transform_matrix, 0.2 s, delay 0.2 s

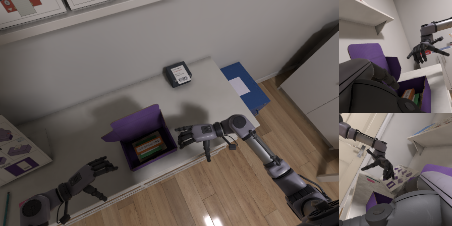R 336 -171 940, 1 59 -81, 31 77 56, 90, tips 88 -25 89, 24 80 125, 5 80 125, -14 81 122, -42 113 95. L 364 178 945, -8 -62 -78, -41 74 -54, 88, tips 70 17 109, 25 -94 126, 5 -79 125, -14 -79 122, -39 -96 106. Base. Camera 215 -26 1662, 38 -18 -91, -42 -91 0
right matrix: -0.951 0.308 0.010 0.336 0.254 0.766 0.590 -0.171 0.174 0.564 -0.807 0.940; gripper: 0.090; thumb: 0.088 -0.025 0.089; index: 0.024 0.080 0.125; middle: 0.005 0.080 0.125; ring: -0.014 0.081 0.122; little: -0.042 0.113 0.095
left matrix: -0.909 -0.410 -0.077 0.364 -0.279 0.736 -0.616 0.178 0.309 -0.539 -0.784 0.945; gripper: 0.088; thumb: 0.070 0.017 0.109; index: 0.025 -0.094 0.126; middle: 0.005 -0.079 0.125; ring: -0.014 -0.079 0.122; little: -0.039 -0.096 0.106
base: 0.000 0.000 0.000

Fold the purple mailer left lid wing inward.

right matrix: -0.953 0.302 -0.001 0.351 0.245 0.774 0.583 -0.106 0.177 0.556 -0.812 0.936; gripper: 0.083; thumb: 0.105 -0.019 0.071; index: 0.023 0.080 0.125; ring: -0.013 0.081 0.122; little: -0.042 0.112 0.095
left matrix: -0.758 -0.625 -0.186 0.392 -0.360 0.639 -0.680 0.181 0.544 -0.449 -0.709 0.950; gripper: 0.064; thumb: 0.015 -0.003 0.125; index: 0.023 -0.081 0.126; ring: -0.013 -0.079 0.122; little: -0.035 -0.083 0.110
